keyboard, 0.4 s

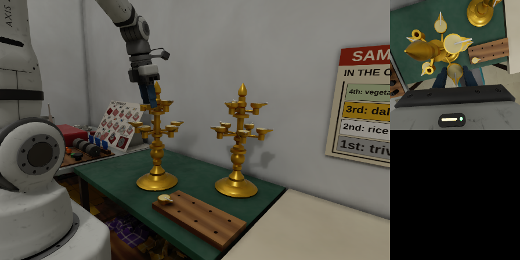R -149 54 699, 16 98 13, 64 -1 -77, 39. Camera 369, 1 20 98, 100 -3 0

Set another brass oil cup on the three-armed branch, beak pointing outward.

> a28 r27 w43 e17 x11
